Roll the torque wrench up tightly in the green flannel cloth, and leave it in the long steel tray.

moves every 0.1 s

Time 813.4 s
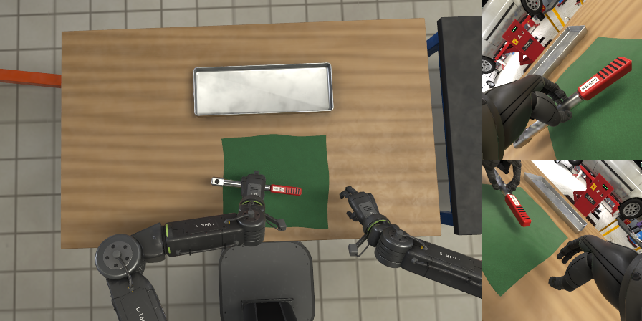C586 R570747238492600498474500597035t513515604i520563605m505563605r492533556l482532550e646680186 L511753250500600500492500400015t513475604i520447606m506447605r491464547l482465543e433693210

L549511490500486500500e559494531
L533518493500490500500e547495521
L519524495e533496513
L507525497e521496508
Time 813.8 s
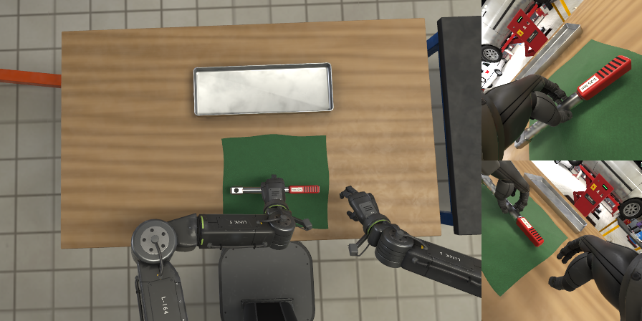C586 R570747238492600498474500597035t513515604i520563605m505563605r492533556l482532550e646680187 L523760248500600500503500400015t513475604i520447606m506447605r491464547l482465543e450692218

L501522498e515494506
L499515499e511493505
L499509499e509493504
Le506495503
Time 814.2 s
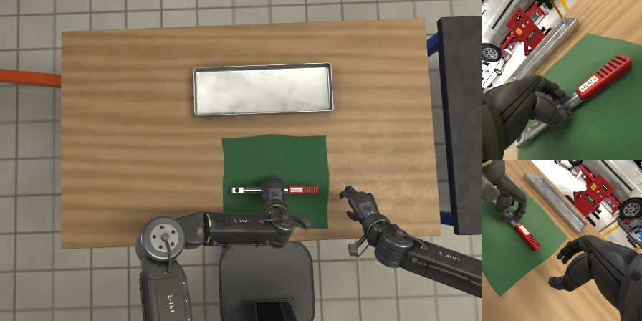C586 R570747238492600498474500597035t513515604i520563605m505563605r492533556l482532550e646680187 L523766248500600500504500400015t513475604i520447606m506447605r491464547l482465543e454690220

L499500499
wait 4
L499498499
R498499499 L498498499
hold
